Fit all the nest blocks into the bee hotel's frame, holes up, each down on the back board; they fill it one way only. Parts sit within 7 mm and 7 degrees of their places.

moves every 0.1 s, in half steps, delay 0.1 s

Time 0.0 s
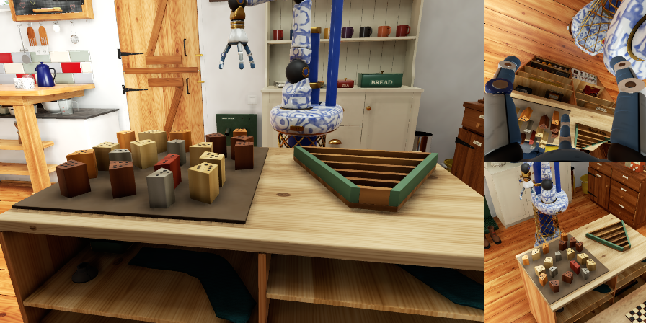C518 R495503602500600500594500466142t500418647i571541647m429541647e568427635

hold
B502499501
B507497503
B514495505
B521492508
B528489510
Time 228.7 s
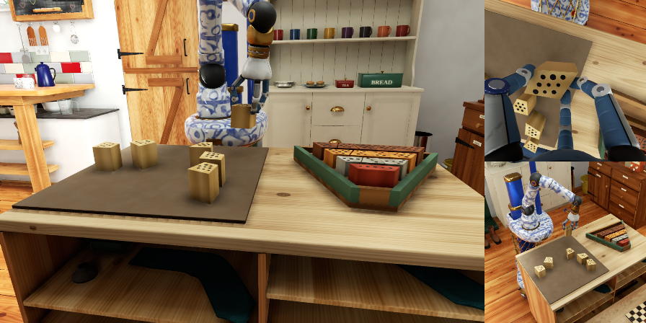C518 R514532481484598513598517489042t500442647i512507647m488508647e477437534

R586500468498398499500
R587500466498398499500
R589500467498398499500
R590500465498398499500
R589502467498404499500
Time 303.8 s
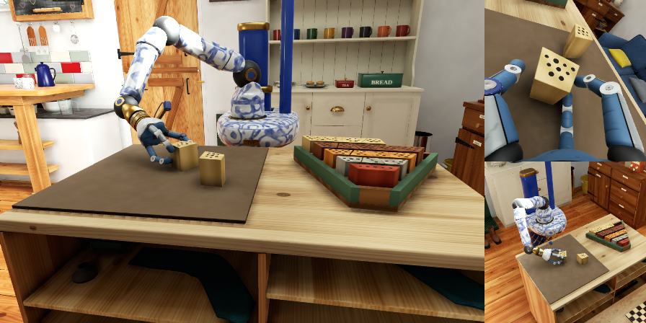C518 R452558454568543440433502426067t500426645i522515646m482514647e435472541

Rt500510502
Rm499498500
Rm499499500
Rt500501500
Rt500501500
hold
R500496500
R500478500
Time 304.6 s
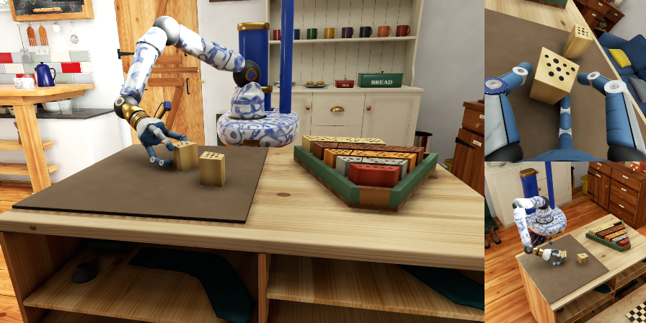C518 R452558454568543440433502426063t500436646i526515646m479513647e435472541

R502456501499500502500
R504428500498498508500
R505412498498494517500
R512430495496486529500
R517460493494478542500
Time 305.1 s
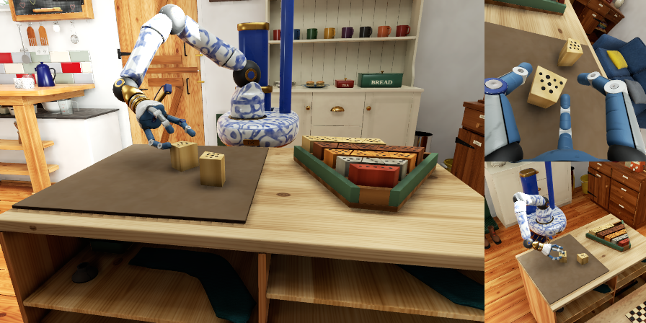C518 R453542454565549442436494424063t500436646i526515646m479513647e444457544

R520482492493472553500
R520492492495466558500
R520496492499462558500
R517498493500460556500
R518498496503456555500
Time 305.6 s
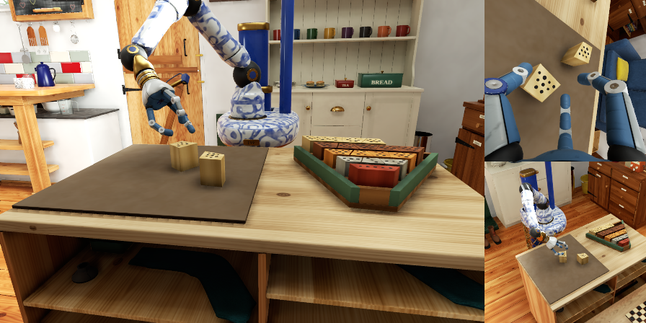C518 R458539452549576457472467410063t500436646i526515646m479513647e459446539

R518496496507452553500
R516498495508452549500
R516498495509450548500
R515498497515448546500
R516498499518446543500
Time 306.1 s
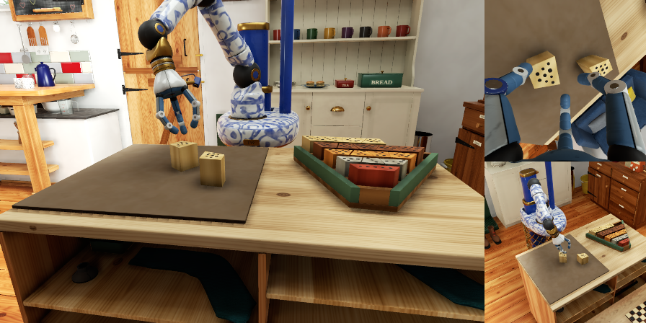C518 R461539452524595479530472409063t500436646i526515646m479513647e472442532

R514500498520446540500
R514504498523448534500
R512516499522456527500
R509526500519468521500
R504528500511482513500
